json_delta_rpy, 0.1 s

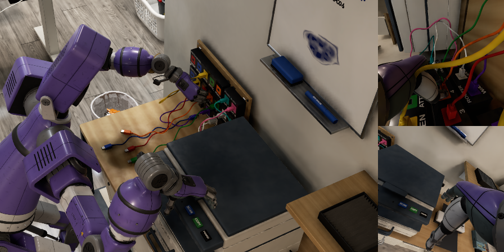R 338 -481 459, 0 0 -100, 100 0 0, 96, tips 15 -12 123, 21 106 124, 4 106 125, -13 107 122. L 695 173 165, 81 -4 -58, 5 100 0, 2, tips 18 -35 124, 16 -59 126, 7 -45 63, -10 -44 55. Base. Camera -61 -1308 1675, 30 64 -71, 92 -38 4

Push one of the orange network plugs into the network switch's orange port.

{"left": {"grip": 0.00}}
